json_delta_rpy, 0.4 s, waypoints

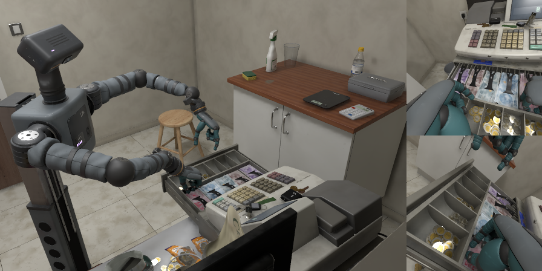R 453 111 85, 0 0 -100, 74 67 0, 0, tips 15 37 125, 16 59 125, 6 44 74, -10 40 66, -21 39 59. L 497 264 202, -17 -37 -91, -98 18 12, 47, tips 15 -4 124, 15 -89 125, 6 -43 74, -10 -40 66, -22 -39 59. Camera 696 -899 922, -15 85 -50, 99 15 -4

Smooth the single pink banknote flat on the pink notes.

{"right": {"position": {"x": 8.6, "y": 8.4, "z": 2.3}, "rotation": {"roll": 0.1, "pitch": 0.0, "yaw": 0.0}, "grip": 0.01, "thumb": {"thumb_x": 0.3, "thumb_y": -0.3, "thumb_z": 0.1}, "index": {"index_x": 0.0, "index_y": -1.0, "index_z": 0.0}, "middle": {"middle_x": -0.1, "middle_y": -1.1, "middle_z": -1.5}, "ring": {"ring_x": -0.1, "ring_y": -0.1, "ring_z": -0.4}, "little": {"little_x": 0.3, "little_y": 0.0, "little_z": 0.0}}, "left": {"position": {"x": -0.3, "y": -0.1, "z": 0.5}, "thumb": {"thumb_x": 0.0, "thumb_y": -0.1, "thumb_z": 0.0}, "index": {"index_x": 0.0, "index_y": -0.2, "index_z": 0.0}, "middle": {"middle_x": 0.0, "middle_y": -0.2, "middle_z": 0.0}, "ring": {"ring_x": 0.0, "ring_y": 0.0, "ring_z": -0.3}, "little": {"little_x": 0.2, "little_y": 0.0, "little_z": 0.1}}}
